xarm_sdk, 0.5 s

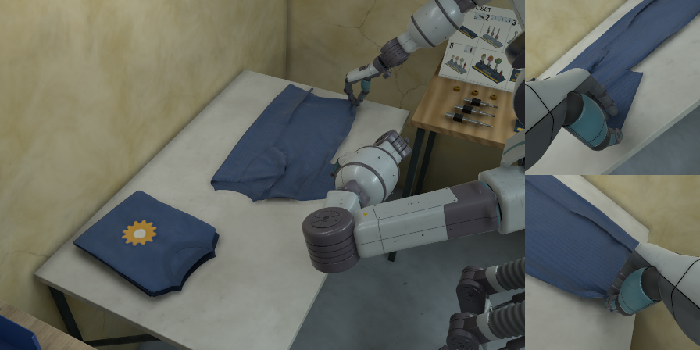R 709 -495 839, 1 0 -100, 100 6 1, 0, tips 21 48 154, 25 66 155, 6 64 154. L 564 -26 834, 1 0 -100, -98 18 -1, 28, tips 21 -34 153, 30 -83 155, 6 -83 155. Base. Camera 253 1228 1989, 34 -67 -66, -90 -44 -1
right.set_servo_cartesian([708.6, -494.7, 839.0, 179.6, 0.0, 93.3])
right.set_gripper_position(0)
right.move_thumb(20.8, 48.0, 153.9)
right.move_index(25.1, 65.9, 154.9)
right.move_middle(6.2, 64.3, 154.2)
left.set_servo_cartesian([563.9, -25.7, 834.3, -179.6, -0.2, -100.4])
left.set_gripper_position(201)
left.move_thumb(21.1, -34.0, 153.3)
left.move_index(29.5, -82.6, 154.5)
left.move_middle(5.7, -82.5, 154.6)
base.move(0.0, 0.0, 0.0)

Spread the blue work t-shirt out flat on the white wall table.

right.set_gripper_position(4)
right.move_thumb(25.2, 80.7, 139.9)
right.move_index(29.1, 44.9, 146.1)
right.move_middle(6.8, 56.1, 149.9)
left.set_servo_cartesian([564.0, -25.7, 826.0, -179.6, -0.2, -100.4])
left.set_gripper_position(203)
left.move_thumb(21.3, -34.4, 153.4)
left.move_index(29.5, -81.6, 154.8)
left.move_middle(5.7, -82.4, 154.5)
base.move(0.1, 0.0, 0.0)
